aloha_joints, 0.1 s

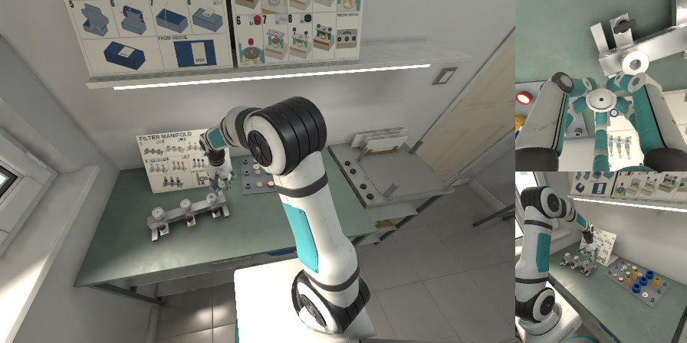R joints -26 28 102 -1 49 0, 543 239 150, 1 0 -100, 89 45 1, 37, tips 0 -25 147, 25 -8 147, 16 22 147, -16 23 147, -26 -8 147. Torso joints 713. Base. Camera 19 174 817, 65 -12 -75, -18 -98 0
[-0.462, 0.489, 1.784, -0.012, 0.858, 0.006, 0.24, 0.000, -0.025, 0.147, 0.025, -0.008, 0.147, 0.016, 0.022, 0.147, -0.016, 0.023, 0.147, -0.026, -0.008, 0.147, 0.713, 0.000, 0.000, 0.000]

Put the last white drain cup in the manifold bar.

[-0.538, 0.486, 1.755, 0.004, 0.892, -0.006, 0.14, 0.000, -0.017, 0.144, 0.017, -0.005, 0.144, 0.009, 0.014, 0.143, -0.010, 0.015, 0.142, -0.017, -0.005, 0.143, 0.713, 0.000, 0.000, 0.000]
